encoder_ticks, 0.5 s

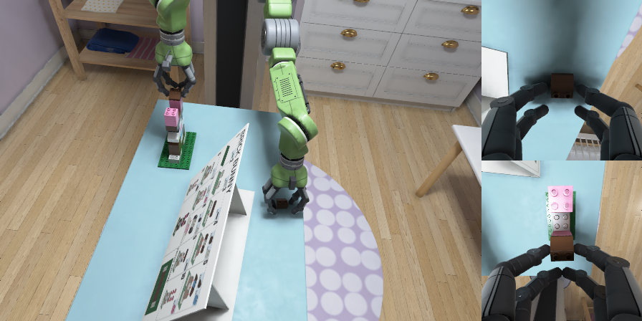R joints -37 17 66 24 128 136 -127, 493 110 920, 1 0 -100, 39 -92 1, 30, tips 18 -22 146, 18 24 146, -18 7 142, -18 -7 142. L joints 32 40 9 36 154 88 63, 590 510 743, 17 10 -98, -50 86 0, 40, tips 18 28 147, 18 -28 147, -18 -28 147, -18 28 146. Torso joints 671. Base. Camera 1115 582 1498, -61 -25 -75, -45 89 7
1624,2240,2795,2325,3505,3596,600,30,18,-22,146,18,24,146,-18,7,142,-18,-7,142,2410,2499,2150,2458,3806,3048,2760,40,18,28,147,18,-28,147,-18,-28,147,-18,28,146,671,0,0,2048

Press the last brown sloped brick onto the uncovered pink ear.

1635,2163,2944,2301,3441,3686,533,43,18,-30,147,18,29,147,-18,28,146,-18,-28,146,2409,2493,2153,2464,3806,3048,2760,10,18,-8,131,18,20,122,-18,20,123,-18,-19,124,672,0,0,2048
